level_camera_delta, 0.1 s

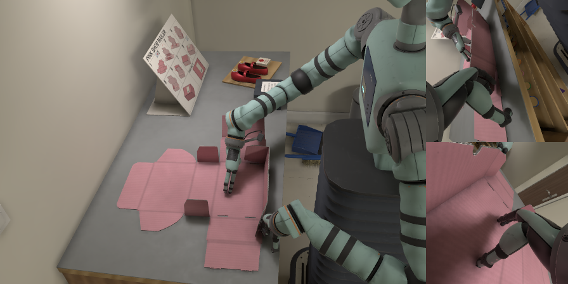R -14 925 896, -12 99 1, -27 -2 -96, 81, tips 13 -10 103, 18 89 104, 4 90 105. L 75 916 645, -22 96 -14, 31 -7 -95, 42, tips 13 -2 98, 12 -76 99, 5 -37 62. Base. Camera 937, -5 64 76, 100 8 0

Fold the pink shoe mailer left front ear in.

R501510501502500498491t502503501i499500500m502495502 L470490515503509488501t501500500i500499500m500500500 B500500500
